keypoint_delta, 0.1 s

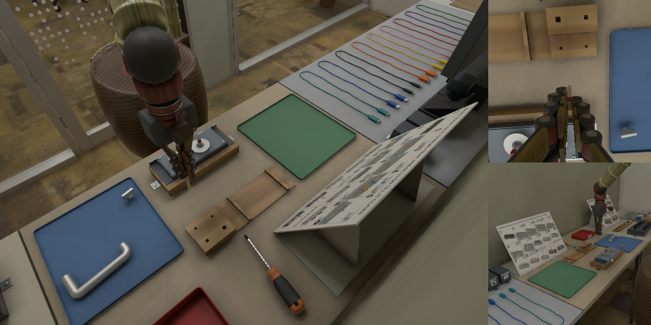R -142 516 401, 0 100 -1, -77 0 -63, 4. Base. Camera 1479, -1 77 63, 100 1 0

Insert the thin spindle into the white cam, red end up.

R477494555497501501504501506 B500500500
